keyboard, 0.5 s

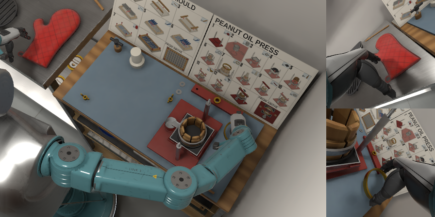R 260 1300 444, 12 99 -2, 8 1 100, 89, tips 6 -7 123, 22 96 125, 4 97 127. L -584 1265 787, 0 100 0, -42 0 -91, 96, tips 15 12 123, 21 -106 124, 4 -106 125. Base. Camera 1387, -1 92 38, 100 1 0

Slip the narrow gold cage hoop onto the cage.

R> a52 r87 s12 x15
